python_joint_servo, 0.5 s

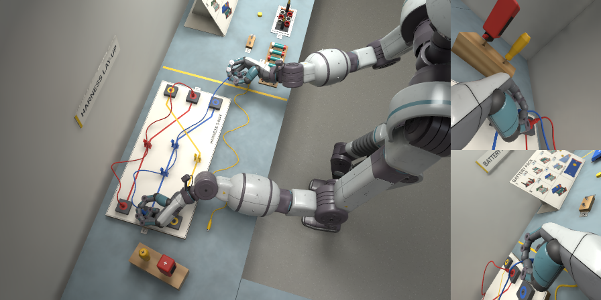R joints 13 24 -32 117 -29 -49 143, 641 -74 100, 74 62 -26, 59 -78 -20, 0, tips 23 48 134, 34 61 135, 9 56 79. L joints 25 13 7 86 -38 -43 141, 803 520 76, 97 5 -26, 10 -98 18, 0, tips 21 -48 133, 28 -65 137, 9 -56 78. Torso joints 545. Base. Camera 453 852 1495, 8 -41 -91, -96 -27 4
right.servo_j([0.222, 0.423, -0.566, 2.045, -0.507, -0.863, 2.491])
right.gripper.move(0.000)
right.move_thumb(0.023, 0.048, 0.134)
right.move_index(0.034, 0.061, 0.135)
right.move_middle(0.009, 0.056, 0.079)
left.servo_j([0.433, 0.229, 0.124, 1.501, -0.663, -0.758, 2.467])
left.gripper.move(0.000)
left.move_thumb(0.021, -0.048, 0.133)
left.move_index(0.028, -0.065, 0.137)
left.move_middle(0.009, -0.056, 0.078)
torso.move(0.545)
base.move(0.000, 0.000, 0.000)

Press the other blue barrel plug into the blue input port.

right.servo_j([0.223, 0.423, -0.566, 2.046, -0.507, -0.864, 2.490])
right.move_thumb(0.025, 0.057, 0.129)
right.move_index(0.030, 0.053, 0.130)
left.servo_j([0.433, 0.228, 0.126, 1.493, -0.668, -0.748, 2.472])
left.move_thumb(0.025, -0.058, 0.129)
left.move_index(0.029, -0.055, 0.130)
left.move_middle(0.009, -0.056, 0.079)
